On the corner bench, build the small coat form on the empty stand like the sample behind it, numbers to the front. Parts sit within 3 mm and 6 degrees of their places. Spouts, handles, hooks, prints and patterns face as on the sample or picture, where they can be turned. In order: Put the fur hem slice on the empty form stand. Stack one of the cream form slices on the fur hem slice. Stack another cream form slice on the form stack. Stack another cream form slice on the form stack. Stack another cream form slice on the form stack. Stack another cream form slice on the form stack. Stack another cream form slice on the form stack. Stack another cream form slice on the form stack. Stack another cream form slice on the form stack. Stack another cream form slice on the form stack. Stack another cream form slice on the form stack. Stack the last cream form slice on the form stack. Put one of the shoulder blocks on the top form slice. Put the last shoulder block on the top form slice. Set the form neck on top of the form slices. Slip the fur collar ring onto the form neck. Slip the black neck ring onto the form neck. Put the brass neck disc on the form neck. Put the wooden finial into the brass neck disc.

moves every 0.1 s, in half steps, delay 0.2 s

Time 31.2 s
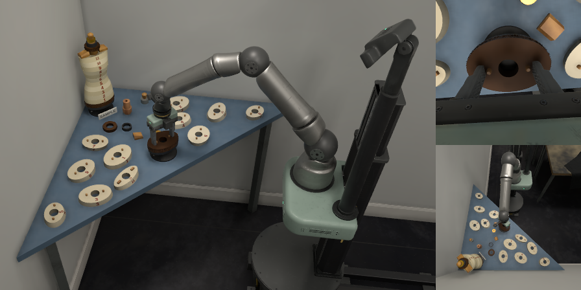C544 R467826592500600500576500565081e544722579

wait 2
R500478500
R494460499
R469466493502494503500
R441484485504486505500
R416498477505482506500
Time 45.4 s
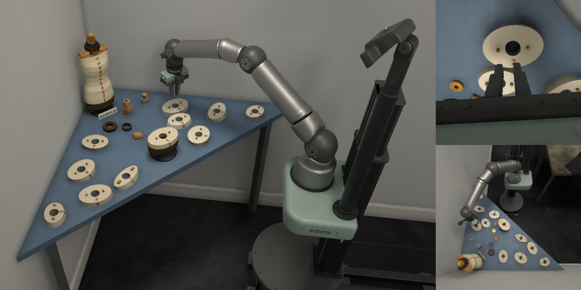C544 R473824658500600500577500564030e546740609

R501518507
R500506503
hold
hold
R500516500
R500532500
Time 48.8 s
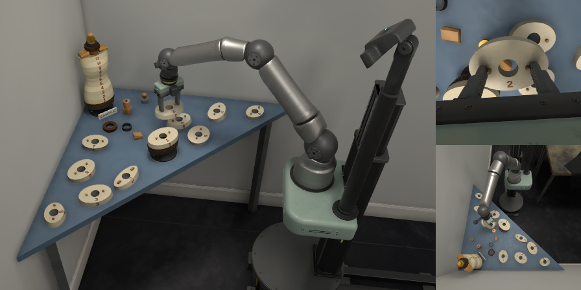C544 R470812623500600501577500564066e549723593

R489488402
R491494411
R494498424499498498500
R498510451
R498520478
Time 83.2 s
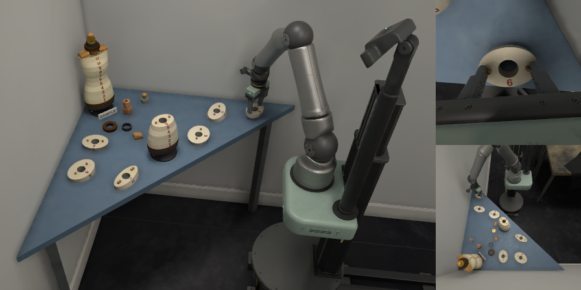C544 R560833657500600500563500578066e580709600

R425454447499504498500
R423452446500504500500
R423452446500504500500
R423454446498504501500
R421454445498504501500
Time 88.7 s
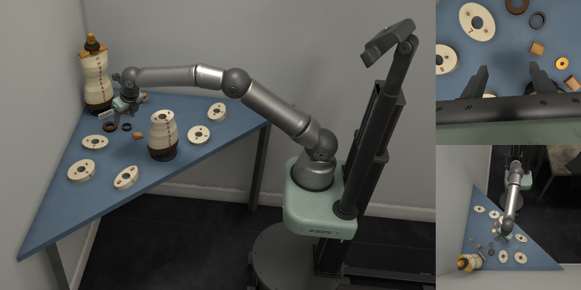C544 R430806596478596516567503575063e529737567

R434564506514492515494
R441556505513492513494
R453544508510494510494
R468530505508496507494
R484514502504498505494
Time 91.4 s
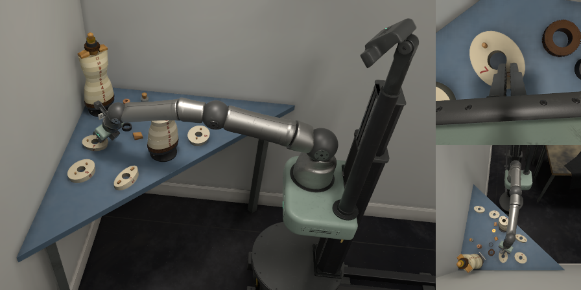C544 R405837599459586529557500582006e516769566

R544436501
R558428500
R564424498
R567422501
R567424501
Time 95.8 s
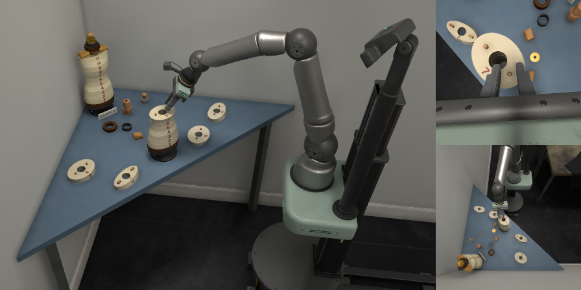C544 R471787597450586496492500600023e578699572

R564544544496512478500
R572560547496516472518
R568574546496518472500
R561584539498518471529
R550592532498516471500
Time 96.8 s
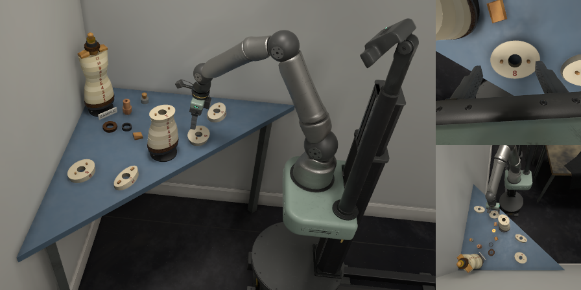C544 R498822615492600499520503598081e566706580

R508524504502504493500
hold
R500498500500500500500
hold
R498502501
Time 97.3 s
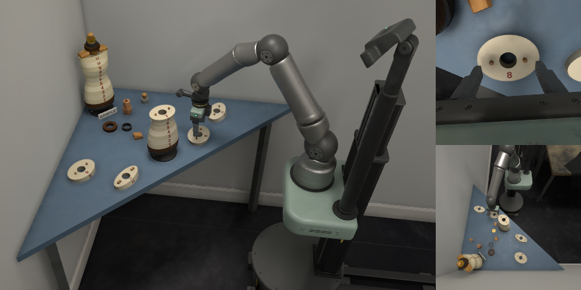C544 R501831616500600500525500597081e558711581

R498516501
R500532500
R500536500
R500532500
R500520500
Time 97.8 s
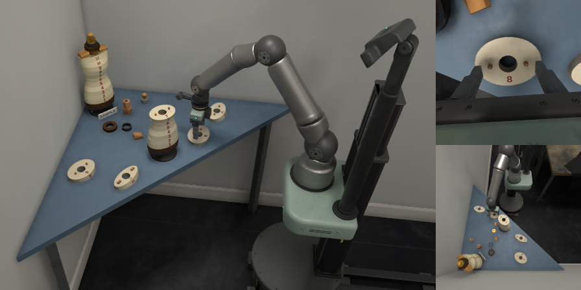C544 R501836616500600500525500597081e557713583

hold
hold
R500502500500500500494
hold
R500502500500500500494
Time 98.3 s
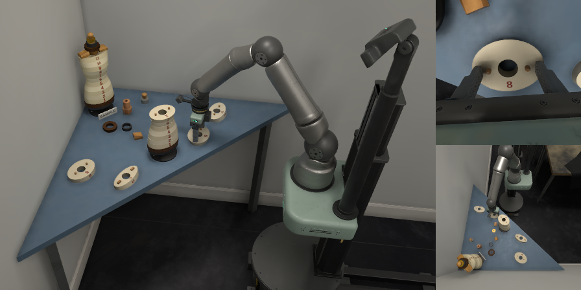C544 R501839616500600500525500597081e555714584

hold
R500502500500500500494
hold
R500502500500500500494
hold
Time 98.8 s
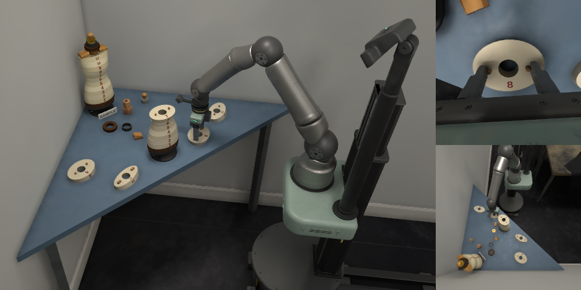C544 R501839616500600500525500597066e555714584

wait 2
R500482500
R500458500500502500500
R496432498500508500500
R494416495500514500500
R492404493500518500500
R492398493500520500500
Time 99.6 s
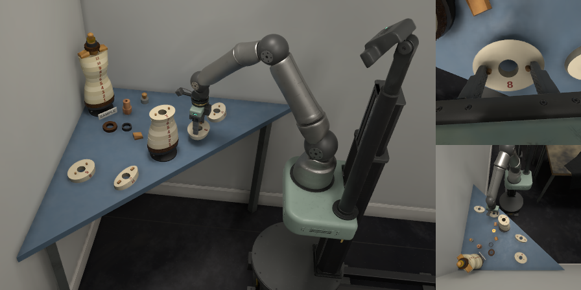C544 R501828616500600500529500596066e559711581

R489394493500520500500
R489396493499520498500
R488400491499520498500
R484404489500520500500
R476416483500520500500
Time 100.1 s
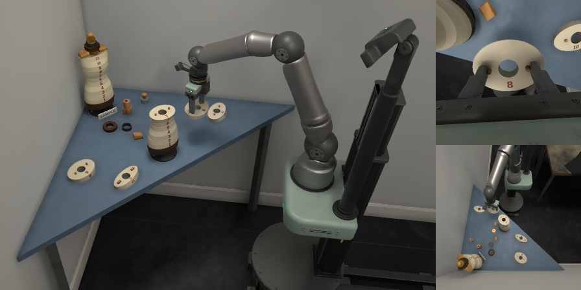C544 R498799614500600500547500588066e569703574

R464432477500520500500
R450450465500520500500
R440466458500520500500
R426482451500520500500
R419494444500520500500
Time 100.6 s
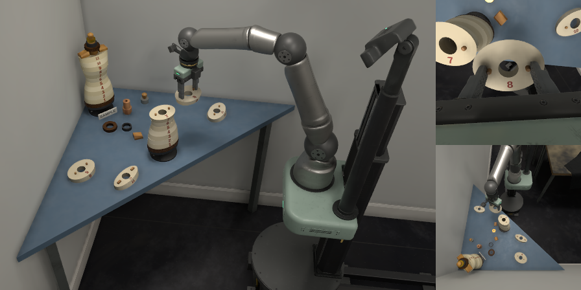C544 R490780608500600500562500579066e570702570

R421502445500518500500
R432506452498516501500
R457514470498510501500
R480522488
R495516496
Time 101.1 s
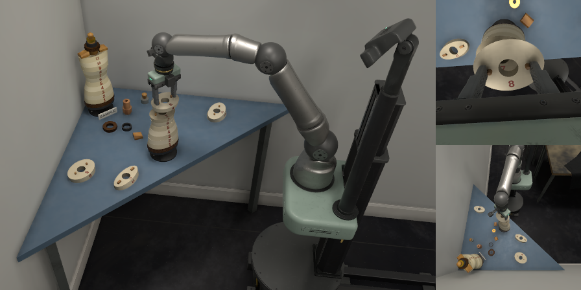C544 R469779593500600500575500566066e555710567

R499506498
hold
hold
R500510500501510502500
R500520500501516502500
R499522498500510500500
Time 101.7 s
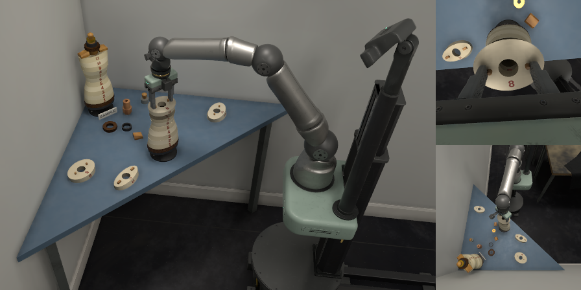C544 R467782592500600500576500565066e553711567

R500518500
R500512500
hold
hold
R500502500
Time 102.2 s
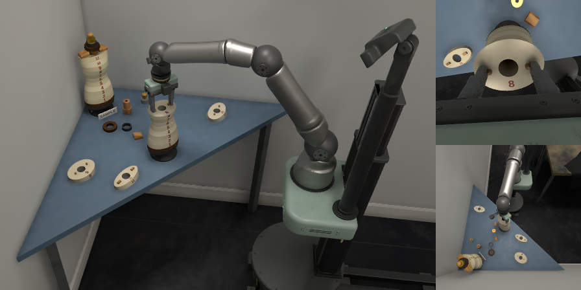C544 R467786592500600500581500559066e552712566

R500500500500500500515
hold
hold
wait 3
R500480500
R496462498
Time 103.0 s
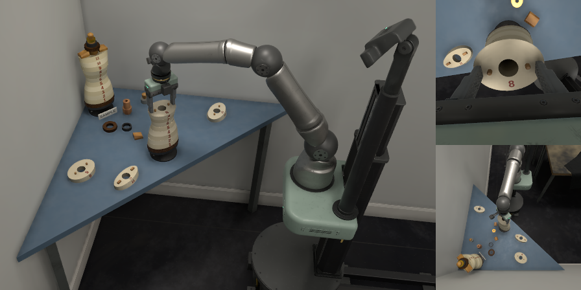C544 R467786592500600500581500559081e552712566

R477464490504498505500
R453478478507494509500
R430490468508492514500
R412498462511490517500
R408512460513488520500
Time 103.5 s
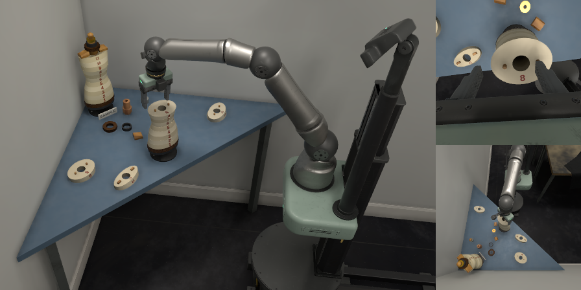C544 R460779589495600504579502562081e551713565

R412522462513488520500
R419538467515488519500
R421552467516488521500
R427562468515488519500
R429566471515490519500
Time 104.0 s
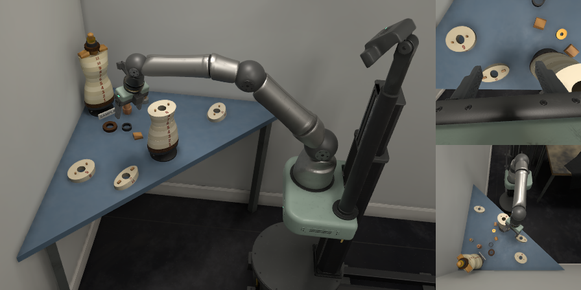C544 R436785579477596514571507571081e540722559

R429570471516490518500
R429568471518490519500
R429568471518490519500
R429570471516488518500
R429568471518490516500
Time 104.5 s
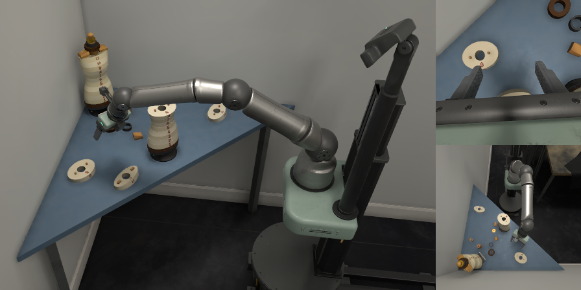C544 R416803571459588525562507578081e530734551

R431566473519490518500
R435562472518490516500
R443556479514494515500
R455544482511494511500
R470530488509496508500
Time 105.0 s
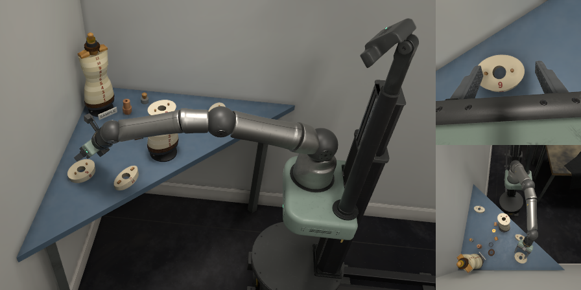C544 R397821563444575534554502584081e520757543

R485514494
R496504498501500502500
hold
hold
R498522501
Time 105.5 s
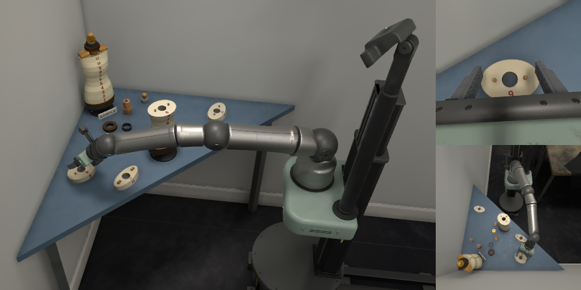C544 R392827560440571537552500586081e517770541

R498542501
R498550501
R498540501
R500524500
R500508500
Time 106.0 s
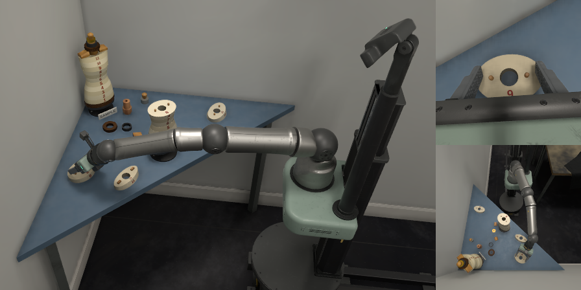C544 R392835560439571537552500586081e516774541

hold
hold
R500502500500500500494
hold
R500504500500500500494
hold
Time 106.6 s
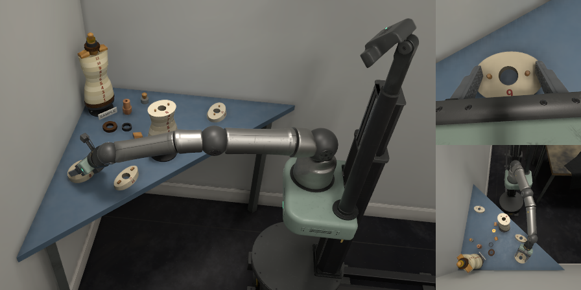C544 R392837560439571537552500586081e516776541

R500502500500500500494
hold
R500502500499500498494
hold
R500502500500500500500
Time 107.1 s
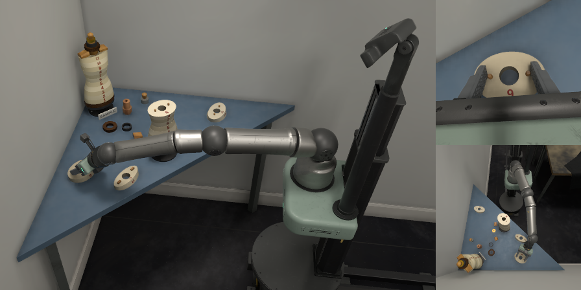C544 R392837560439570537552500586066e516776541

hold
hold
R501484502
R507462502
R523440510500502500500
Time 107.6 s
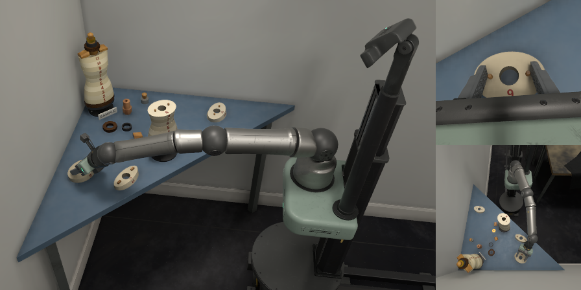C544 R392837560439570537552500586066e516776541

R541434516500506500500
R553426522499508498500
R559422527499508498500
R561418529499508498500
R562418528502510499500
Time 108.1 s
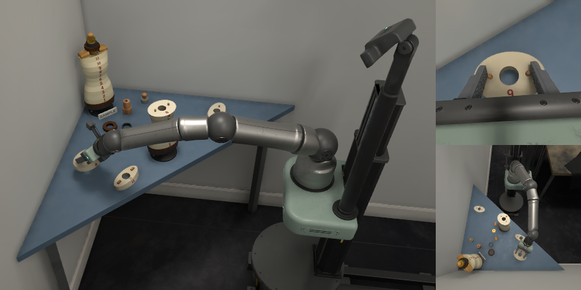C544 R400822564441571538555500584066e521755538

R561420526502510499500
R559420527500510500500
R561420529499510498500
R561420529500508497500
R559420527502508499500
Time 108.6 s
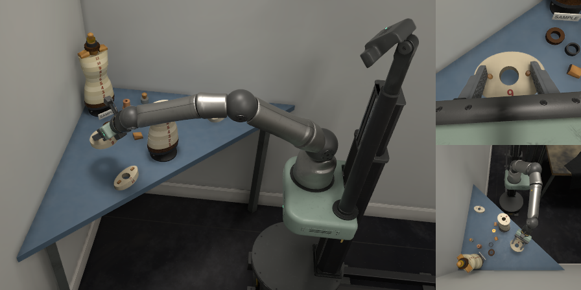C544 R417799572444571543561500579066e535731536

R559420527500510500500
R562424528500510500500
R563430529500508500500e559450515
R567446531500508500500e561454516
R574464533502510499500e563458512
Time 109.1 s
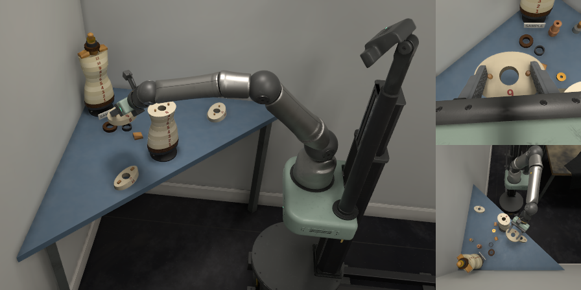C544 R434777579448571547568500574066e551714537

R581484536502510499500
R586500539500508500500
R582512537501508502500
R572520530501508502500
R546526520
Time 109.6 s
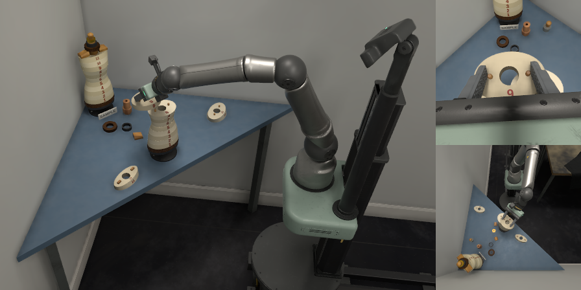C544 R455769589452571552573500568066e569703541

R520526510
R504518502
hold
R500500500
hold
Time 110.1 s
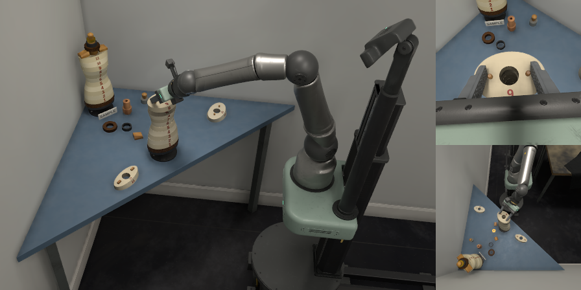C544 R466775594453570554576500565066e575700542

R500502500
R499510498
R499518498
R499522498
R500520500500502500500
R500512500
hold
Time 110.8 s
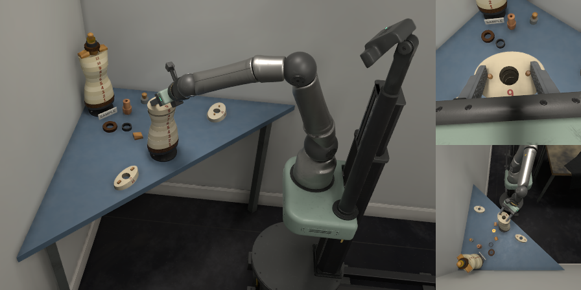C544 R466778594453570554576500565066e573701541

hold
hold
R500500500
R502500499
R502500499499500498515
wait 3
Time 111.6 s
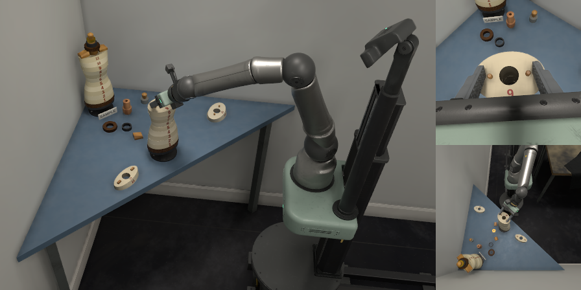C544 R466780594454571554576500565081e573701540

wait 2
R500480500
R502460503
R516460518499498496500
R531472537496496488500
R547476560492492483500
